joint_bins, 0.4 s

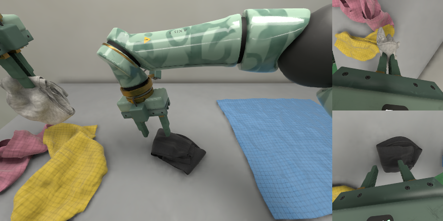R joints 136 -4 -105 78 -102 116 48, 525 28 210, -6 -25 -97, -17 -95 26, 54. L joints 144 55 -93 95 159 -137 3, 563 320 346, 9 0 -100, 100 -1 9, 7. Torso joints 98. Base. Head 0 40. Camera 275 0 498, 76 0 -64, 0 -100 0

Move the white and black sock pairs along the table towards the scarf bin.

117 134 126 139 123 116 142 126 128 128 128 128 128 128 128 0 128 128 128 128 128 128
